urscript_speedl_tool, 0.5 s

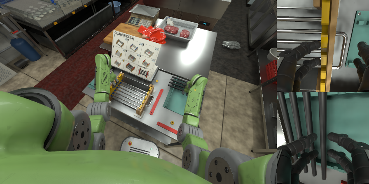R 397 724 434, 17 93 34, -42 37 -83, 18, tips 18 -17 146, 18 17 147, -18 17 147, -18 -17 147. L -206 685 467, 2 100 0, -89 2 45, 67, tips 18 72 147, 18 -11 146, -18 -11 146, -18 72 146. Base. Head 13 60. Camera 784, 0 87 50, 100 0 0

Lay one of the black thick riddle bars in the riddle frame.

speedl(in_tool([-0.001, 0.000, 0.000, 0.00, 0.00, 0.00]), a=5) # right
rq_move(219) # right
set_thumb([0.000, 0.000, 0.000]) # right
set_index([0.000, 0.000, 0.000]) # right
set_middle([0.000, 0.000, 0.000]) # right
set_ring([0.000, 0.000, 0.000]) # right
speedl(in_tool([-0.001, -0.005, -0.036, 0.00, 0.00, 0.00]), a=5) # left
rq_move(99) # left
set_thumb([0.000, 0.018, -0.006]) # left
set_index([0.000, 0.000, 0.000]) # left
set_middle([0.000, 0.000, 0.000]) # left
set_ring([0.000, 0.008, -0.002]) # left
set_base([0.000, 0.000, 0.000])
set_head([0.00, 0.00])
